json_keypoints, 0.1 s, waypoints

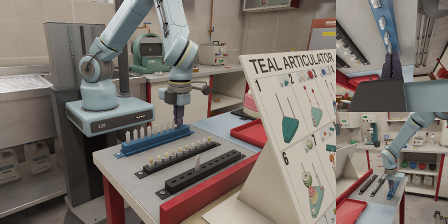R 531 57 52, -1 0 -100, -100 0 1, 2. Base. Camera 997 -347 283, -75 58 -32, 61 79 1
{"arm": {"points": [532.1, 57.4, 172.0, 542.4, 56.8, 51.9, 520.5, 56.9, 52.0]}, "base": [0.0, 0.0, 0.000]}

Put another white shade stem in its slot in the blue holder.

{"arm": {"points": [530.9, 56.5, 169.2, 541.4, 56.9, 49.2, 521.4, 56.8, 49.1]}, "base": [0.0, 0.4, 0.000]}
